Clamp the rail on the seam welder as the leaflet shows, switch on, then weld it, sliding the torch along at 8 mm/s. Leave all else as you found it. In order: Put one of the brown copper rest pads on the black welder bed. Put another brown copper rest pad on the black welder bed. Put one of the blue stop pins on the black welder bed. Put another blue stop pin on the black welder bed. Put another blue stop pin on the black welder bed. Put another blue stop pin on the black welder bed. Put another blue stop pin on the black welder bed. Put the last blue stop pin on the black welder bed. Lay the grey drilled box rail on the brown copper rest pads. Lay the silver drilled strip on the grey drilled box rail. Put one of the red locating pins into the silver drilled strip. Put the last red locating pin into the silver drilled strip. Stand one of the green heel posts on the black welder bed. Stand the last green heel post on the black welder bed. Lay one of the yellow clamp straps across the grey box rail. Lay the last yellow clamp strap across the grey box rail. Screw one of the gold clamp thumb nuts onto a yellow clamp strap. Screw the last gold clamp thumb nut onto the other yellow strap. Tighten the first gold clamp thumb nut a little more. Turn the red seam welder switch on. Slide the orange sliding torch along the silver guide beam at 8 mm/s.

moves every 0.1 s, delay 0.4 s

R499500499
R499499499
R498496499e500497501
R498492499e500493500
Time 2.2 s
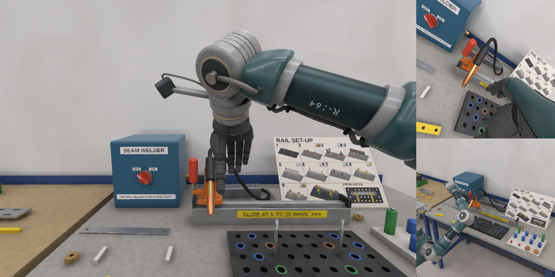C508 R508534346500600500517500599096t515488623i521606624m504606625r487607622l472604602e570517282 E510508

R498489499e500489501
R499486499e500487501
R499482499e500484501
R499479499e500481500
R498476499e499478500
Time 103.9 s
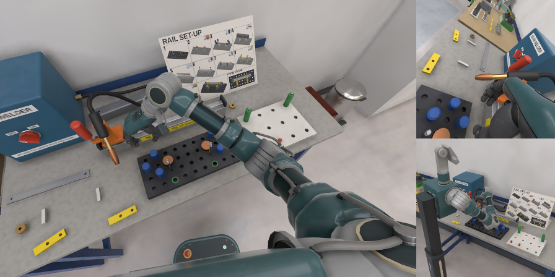C559 R449637330500600500401500485043t515517624i524576626m506575625r490541565l479539559e539616299 E491559

R514500535500519499500
R515500535501520499500
R514499534501520500500
R514499534501520500500e508490510
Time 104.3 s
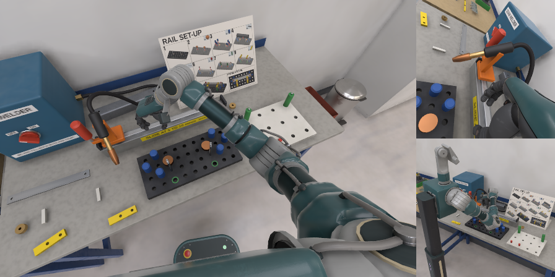C559 R455637345500600500401500512043t515517624i524576626m506575626r490540566l478539559e542615300 E491559

R514499534501520500500e507488511
R515499535501520500500
R514500535501519500500
R513499535501519500500
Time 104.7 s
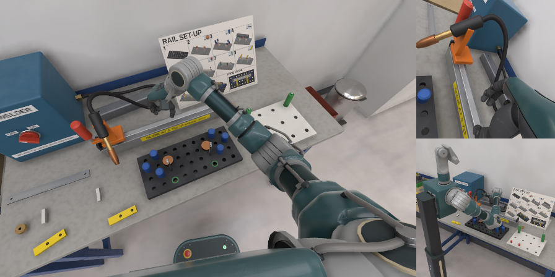C559 R461637359500600499408500539043t515517624i524576626m506575626r490540566l478539559e544613301 E491559

R514499534501520500500
R514499534501520500500
R514499534501520500500
R513500533500519499500
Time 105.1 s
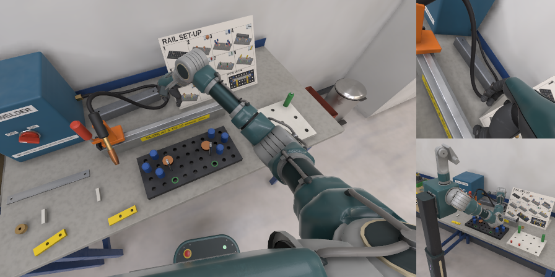C559 R466638374500600500421500562043t515517624i524576626m506575626r490540566l478539559e545610305 E491559

R511503527501515499500
R507506518501510500500
R503505507501505500500
hold
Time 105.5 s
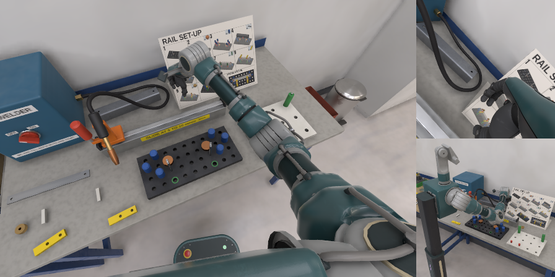C559 R472638388500600500441500581043t515517624i524576626m506575626r490540566l478539560e542606308 E491559

R499500498
hold
hold
B500503500
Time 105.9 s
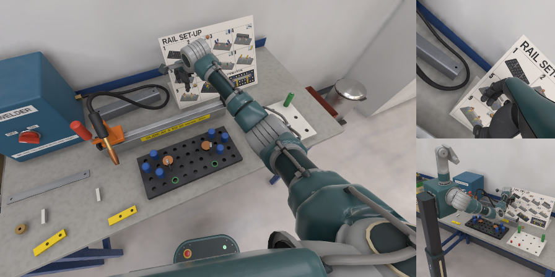C559 R475639395500600500452500588043t515517624i524576626m506575626r490540566l478539560e539604309 E491559

B502511500
B504523500
B506536500
B508547500
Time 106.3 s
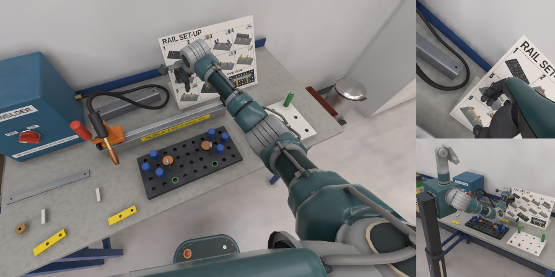C559 R475640395500600500452500588043t515517624i524576626m506575626r490540566l478539560e539604309 E491559

B509556500
B510562500
B510565500
B511566500
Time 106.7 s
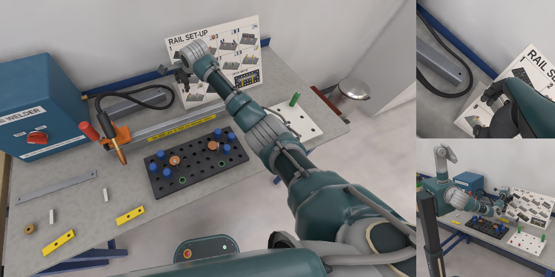C559 R474640395500600500452500588043t515517624i524576626m506575626r490540566l478539560e539604309 E491559

B511565499
B510561499
B509555500
B507546500
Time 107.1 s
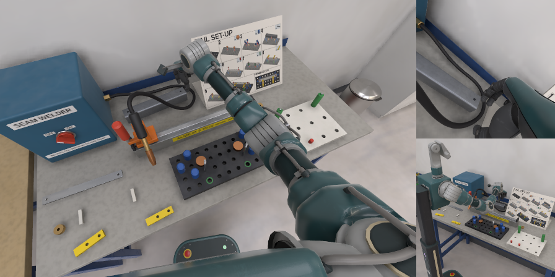C559 R475640395500600500452500588043t515517624i524576626m506575626r490540566l478539560e542604309 E491559

B506535500
B504523500
hold
hold
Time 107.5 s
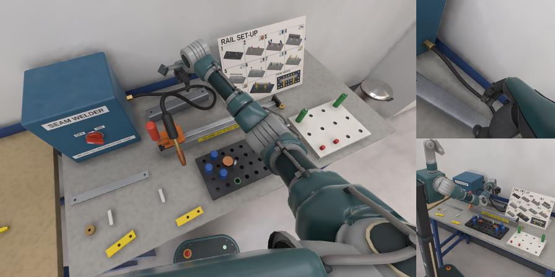C559 R476640395500600500452500588043t515517624i524576626m506575626r490540566l478539560e542604309 E491559

hold
hold
hold
hold
